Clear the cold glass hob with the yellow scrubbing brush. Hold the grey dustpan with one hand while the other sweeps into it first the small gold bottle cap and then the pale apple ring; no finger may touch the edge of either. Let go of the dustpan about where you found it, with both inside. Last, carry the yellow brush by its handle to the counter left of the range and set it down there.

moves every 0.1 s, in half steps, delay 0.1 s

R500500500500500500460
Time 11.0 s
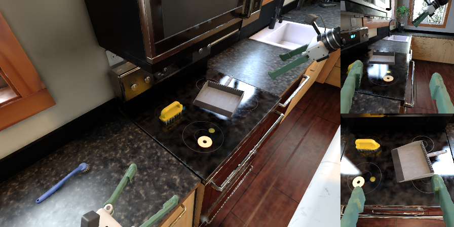C544 R599600415449573546560492579124e706559355 L484617308559507581580510441124e446630171

R499508508500500500460
R499522523499498502460
R496540543498496506500
R495554564497494508460
R494564574497492508460
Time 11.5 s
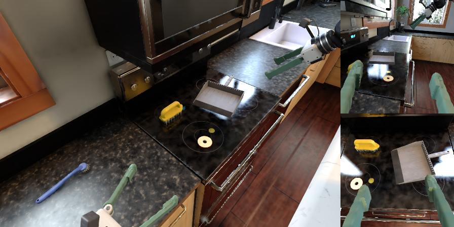C544 R598608424446572543558495581088e705562357 L484617308559507581580510441124e446630171

R495570577499492508460
R495572577499494508472
R495570577499494508500
R493570578499494510500
R495570578499494510500
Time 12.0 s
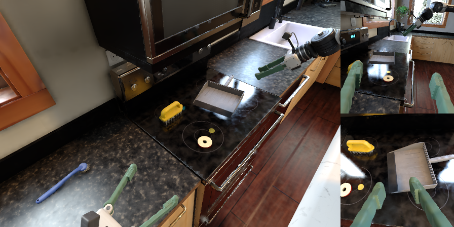C544 R597626445437569537552501585046e701567366 L484617308559507581580510441124e446630171

R495570578497494508500
R495570578499494508500
R493570578499494508500
R493568578499494508500
R493568578497494508500
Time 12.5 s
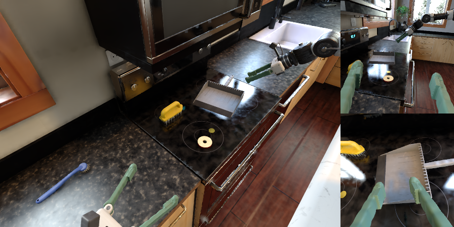C544 R595645466430564531546507588046e692575380 L484617308559507581580510441124e446630171

R493570578497492508500
R493570576499494508500
R494568574499494508500
R495558564499496508500
R497542547498498506500
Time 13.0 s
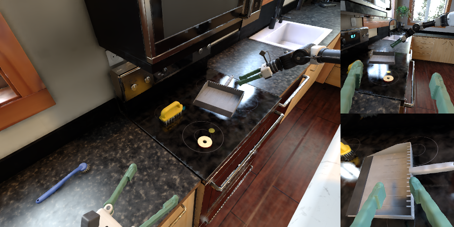C544 R594663485423559524539513591046e675589395 L484617308559507581580510441124e446630171

R499524527
R499508510502500501500
hold
hold
R497504501
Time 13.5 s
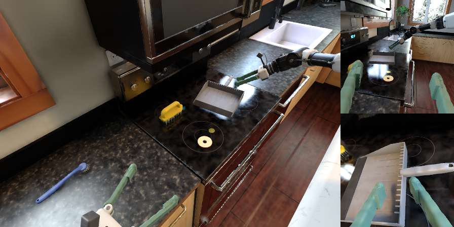C544 R593666489422558524538513592046e670592398 L484617308559507581580510441124e446630171

R490518505
R483532507
R475550511
R473562512
R477560507
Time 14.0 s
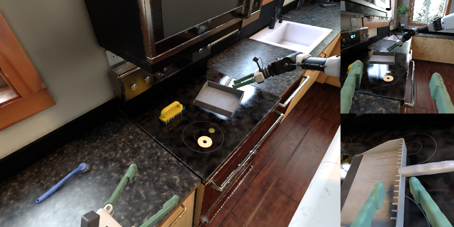C544 R588677491422558523538514592046e663598401 L484617308559507581580510441124e446630171

R485544506
R495522503
hold
hold
R500500500500500500460
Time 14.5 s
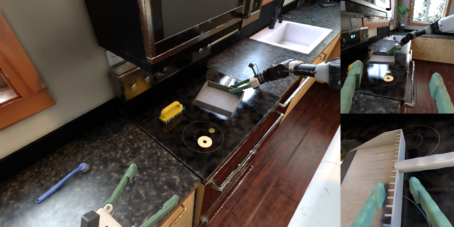C544 R587683491422558524538513592046e659602401 L484617308559507581580510441124e446630171

R499500502500500500460
R499500502500500500460
R500500500500500500463
hold
hold
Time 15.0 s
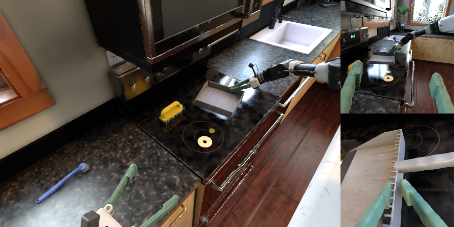C544 R587683491422558524538513592003e659602402 L484617308559507581580510441124e446630171

hold
hold
hold
hold
hold
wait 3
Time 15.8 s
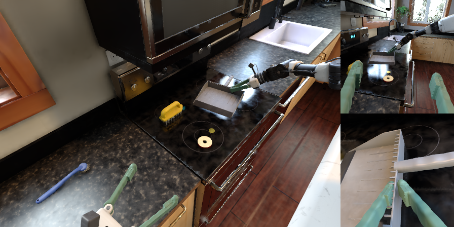C544 R586683491422558524538513591002e660602401 L484617308559507581580510441124e446630171

R500484500497498501500
R500470500495496503500
R500460500494494504500
R499464497494494504500
R499476497494496504500
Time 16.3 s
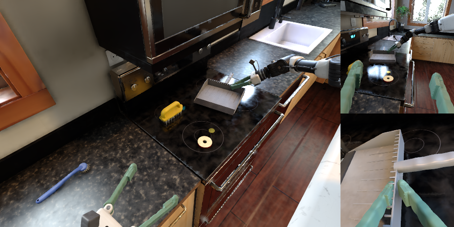C544 R587677491421558520535516592002e659600402 L484617308559507581580510441124e446630171

hold
hold
hold
R496500480
R492500455502500501500
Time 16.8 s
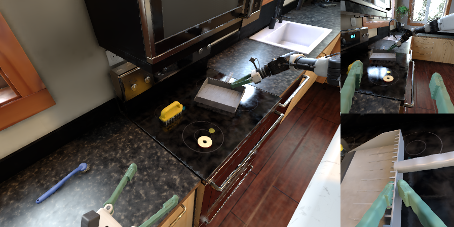C544 R586675490420558518534518592002e660598402 L484617308559507581580510441124e446630171

R487500432504498501500e568474468
R481498418504498501500e566468467
R470498408502496501500
R462500401502492501500
R449500400502488501500
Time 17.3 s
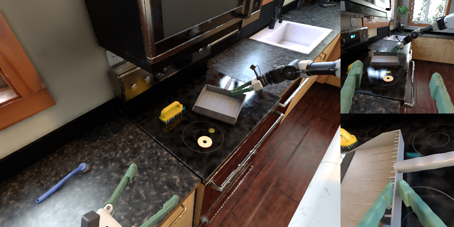C544 R580676468421558519532514594002e676591394 L484617308559507581580510441124e446630171

R442500402499486502500
R437500407499486502500
R433500412499484502500
R428498412499482502500
R428498412497482501500
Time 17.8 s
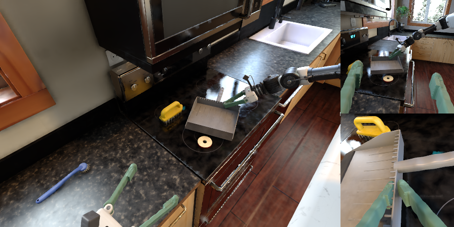C544 R562676443419558509519512597002e677591394 L484617308559507581580510441124e446630171

R428498412497482503500
R428498414499480504500
R425500416499478502500
R422498419497478501500e456522523
R421500422497476501500
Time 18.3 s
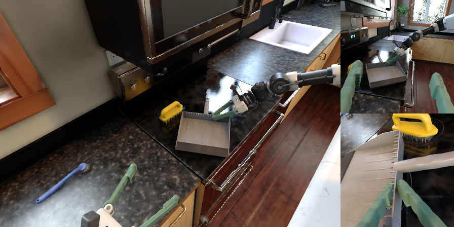C544 R542676420419558493501513599002e669596398 L484617308559507581580510441124e446630171

R418500424499474502500
R417502426499472502500
R415500427497472501500
R414500431497470501500
R411500432498468499500e398520527
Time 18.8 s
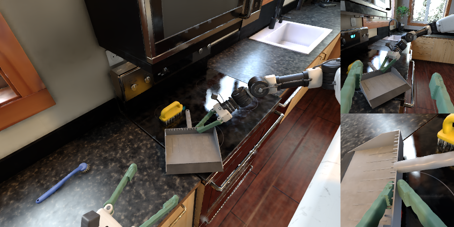C544 R520677400423558472475513596002e649605405 L484617308559507581580510441124e446630171

R410502436500466500500
R407502439499464502500
R409502439497462501500
R408500441498462499500
R410502442500464500500
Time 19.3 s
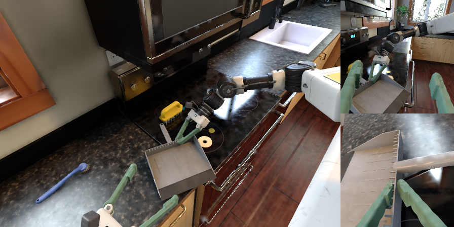C544 R495677383437557447443513581002e615608409 L484617308559507581580510441124e446630171

R410502442500466500500
R415504446500466500500
R421504448500468500500e348464461
R434512457501474498500e367464455
R460522476503484499500e414482462
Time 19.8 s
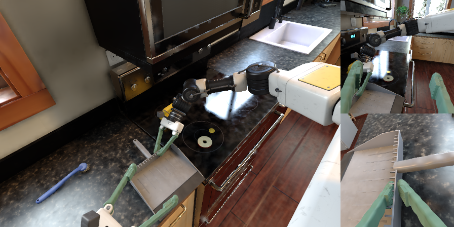C544 R473679369457558431421513560002e575601399 L484617308559507581580510441124e446630171

R484526490501492498500
R500516500500498500500
hold
R502500501
hold
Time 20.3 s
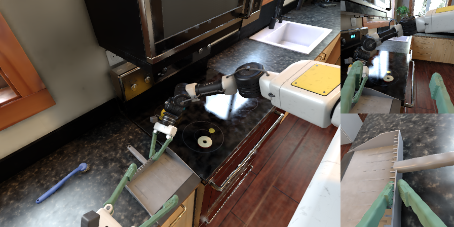C544 R471683368459559430419512557002e570601396 L484617308559507581580510441124e446630171

hold
R500500500499500497540
hold
hold
hold
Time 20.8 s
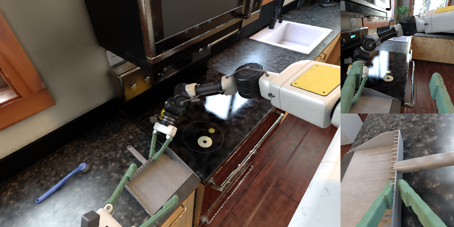C544 R471683368460559430419513557014e569602396 L484617308559507581580510441124e446630171

hold
hold
hold
hold
hold
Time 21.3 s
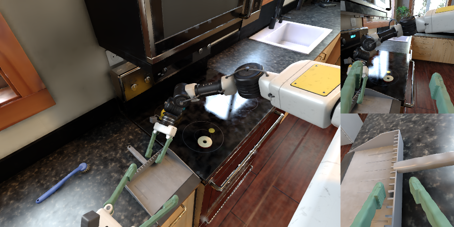C544 R471683368460559430419514557046e569602396 L484617308559507581580510441124e446630171

hold
R500498500
R503484503
R506466508
R512444521
R522434535500502500500
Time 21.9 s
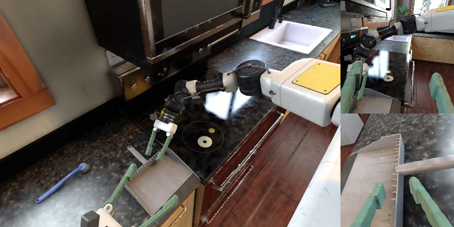C544 R472676370460559430419513557046e572597399 L484617308559507581580510441124e446630171

R536448555502506501500
R551474574502508501500 L500500500500500500460
R560490586501510503500 L495510509497502501460
R561496588501510503536 L487524521492504504460
R561498588504510501500 L475542538485508508500
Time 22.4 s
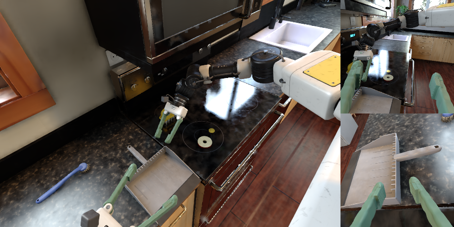C544 R484669387454559434423511563046e584592406 L484619309560508580579510440121e445630172

R559498588504510501500 L466556552480510510460
R559500588504510501500 L459566558477510511460
R561500588502510501500 L459570560475510511460
R561498588501510503500 L459568560475512513472
R561498588504510501500 L459568560475512513500
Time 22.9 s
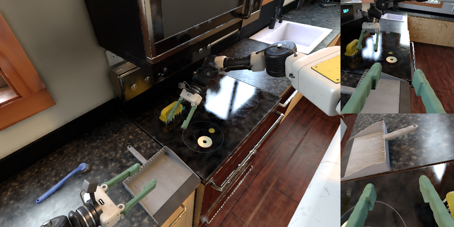C544 R500668411447560440430508571082e598589410 L474635323566527570572504431052e436630194

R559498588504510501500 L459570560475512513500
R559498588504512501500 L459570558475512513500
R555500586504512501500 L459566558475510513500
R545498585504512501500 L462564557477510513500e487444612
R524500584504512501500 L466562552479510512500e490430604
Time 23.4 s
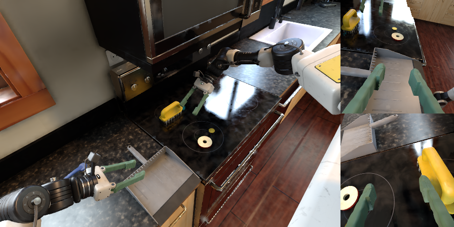C544 R516668434440561448438505578082e606587412 L463653339570548553563494423046e429621224

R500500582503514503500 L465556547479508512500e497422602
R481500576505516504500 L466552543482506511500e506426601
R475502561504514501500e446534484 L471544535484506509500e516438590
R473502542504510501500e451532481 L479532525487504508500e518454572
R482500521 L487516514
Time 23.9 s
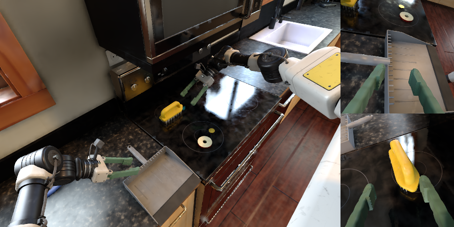C544 R514668454433561458447501585082e594594409 L455667350569561539557486419046e430603253

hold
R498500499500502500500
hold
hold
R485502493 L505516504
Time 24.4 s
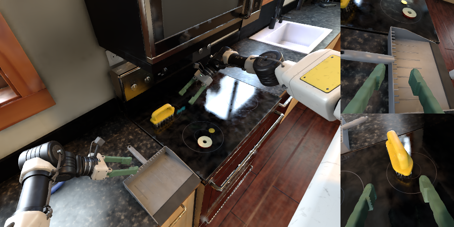C544 R513667455432561460449500586082e590597407 L454668352568563537558485420046e432600258

R467504485500502500500 L509534505e502508501
R448506474 L513554504e508516507
R435506467500504500500 L515560507
R430508464 L514556509
R430510464500504500500 L511542506
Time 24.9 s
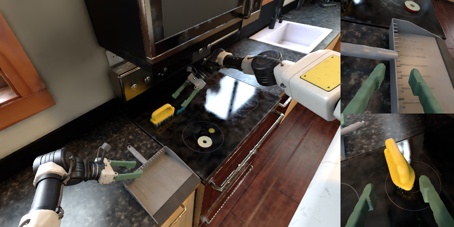C544 R501669449431561461451500587082e588596406 L457680353569563537557485419046e434603260

R429508466500504500500 L505520504
R431508466500504500500
R436510466502504501500 L498500499
R443512470
R456512479500502500500
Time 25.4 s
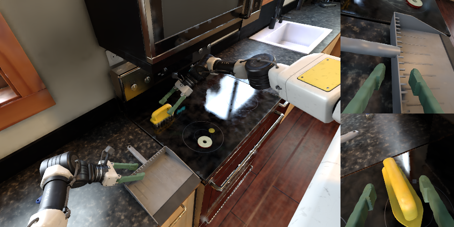C544 R482671440430561463454500589082e581597403 L458684354568563537558485420046e436606262

R467510485
R482506492
hold
hold
R501500503500500500460 L502500501500500500460
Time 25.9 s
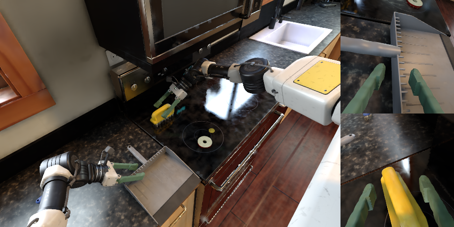C544 R477673437430561464454500589082e575599400 L458683354568563537558485420046e435606261

R500500500500500500460 L500500500500500500460
R500500500500500500460 L500502500500500500460
hold
R500500500500500500460 L500500500500500500462
R500500500500500500460
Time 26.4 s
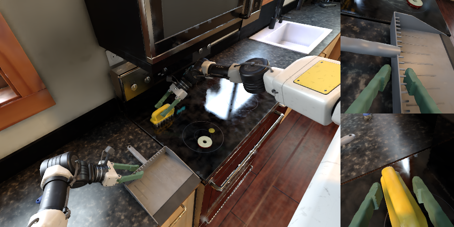C544 R477673437430561464454500589043e575599400 L458684354568563537558485420011e436606261

R500500500500500500460
R500500500500500500462
hold
hold
hold
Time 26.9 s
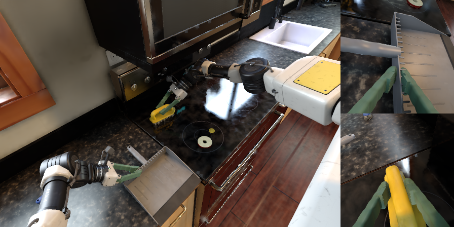C544 R477673437430561464454500589026e575599400 L458684354568563538558485420002e435606261

hold
hold
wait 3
R514490496 L501484498500498500500
R531480489e562478534 L501470496500492500500
R559476482500496500500 L504474493500482500500
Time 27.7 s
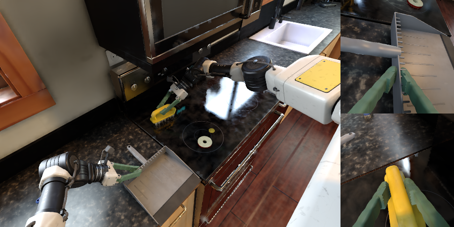C544 R478672437430562464454500589026e577598401 L457682354567563539559486421002e435606260

R582482471500490500500 L506488487501472498500
R594488466499488502500 L503494486501466496500
R597494463497488501500 L501494485501464496500
R599498464498486499500 L501498485501464498500
R599498464498486499500 L503498486501464498500
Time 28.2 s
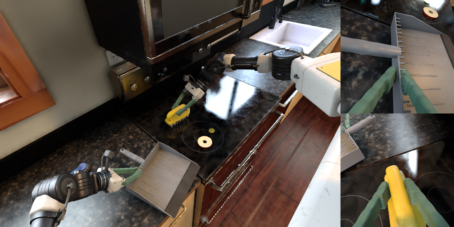C544 R503669428433562458446499584026e611593412 L458679350551564558581486443002e429617233

R599498464498486499500 L503496486501464498500
R599500464498488499500 L503496486503464499500
R599498464498488499500 L503498486503464499500
R599500464498486499500 L503500484501464498500
R599500464498486499500 L501498485501464498500
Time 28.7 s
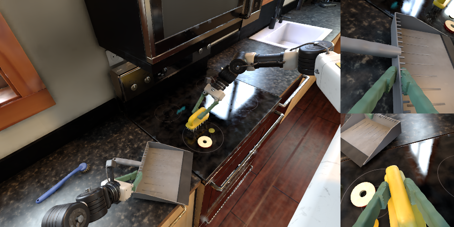C544 R530668418438562451438499578026e635589411 L459679346528563572596486474002e430625216

R598498466498488499500 L501500485501464498500
R596498465500488500500 L503500484503464499500
R594498466500488500500 L503500484502466501500
R575500473498490499500 L501500484500466500500
R551500481498492499500 L501500484501464498500
